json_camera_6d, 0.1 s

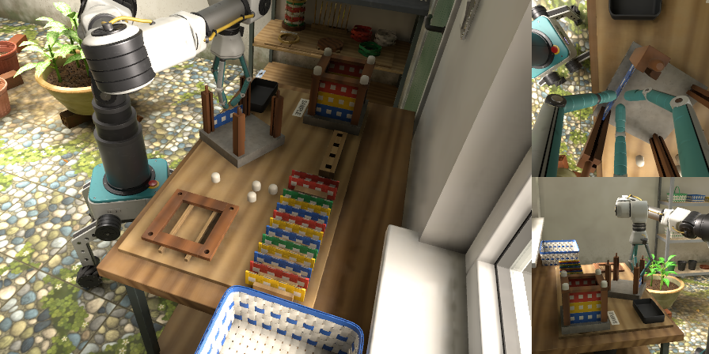R -104 -206 1113, -6 72 69, 67 54 -51, 13, tips 0 -13 199, 11 7 199, -11 6 199. Base. Camera 1481, 5 -75 -67
{"arm": {"position": [-0.104, -0.206, 1.113], "rotation": [0.744, -0.427, 0.515, 0.666, 0.542, -0.513], "gripper": 0.013, "thumb": [0.000, -0.013, 0.199], "index": [0.011, 0.007, 0.199], "middle": [-0.011, 0.006, 0.199]}, "base": [0.000, 0.000, 0.000]}

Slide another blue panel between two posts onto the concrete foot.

{"arm": {"position": [-0.092, -0.233, 1.063], "rotation": [0.783, -0.390, 0.484, 0.618, 0.568, -0.543], "gripper": 0.014, "thumb": [0.000, -0.013, 0.199], "index": [0.011, 0.007, 0.199], "middle": [-0.011, 0.006, 0.199]}, "base": [0.000, 0.000, 0.000]}
